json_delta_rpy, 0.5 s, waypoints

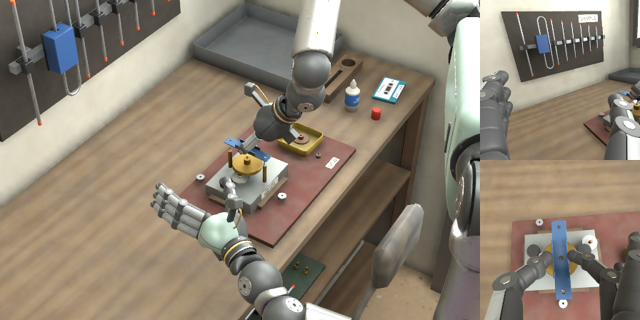R 522 -192 131, 53 -22 -82, -39 -92 -1, 18, tips 0 -18 145, 23 91 139, 0 17 146, -23 82 143. L 577 72 224, 66 -74 14, -70 -67 -24, 126, tips 0 76 145, 23 -74 147, 0 -74 147, -23 -74 147. Base. Camera 278 1133 1249, 15 -74 -65, -98 -19 -1

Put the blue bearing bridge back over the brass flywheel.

{"right": {"position": {"x": -0.4, "y": 2.9, "z": -13.9}, "rotation": {"roll": 1.5, "pitch": 0.2, "yaw": -0.5}, "grip": 0.02, "thumb": {"thumb_x": 0.0, "thumb_y": 5.3, "thumb_z": -1.9}, "index": {"index_x": 0.0, "index_y": -5.6, "index_z": 2.5}, "middle": {"middle_x": 0.0, "middle_y": -6.5, "middle_z": -2.1}, "ring": {"ring_x": 0.0, "ring_y": 1.8, "ring_z": -1.2}}, "left": {"position": {"x": 0.0, "y": 0.1, "z": 0.1}, "rotation": {"roll": 0.1, "pitch": 0.0, "yaw": 0.0}}, "base": {"forward": -0.1, "left": 0.0, "turn_left": 0.0}}
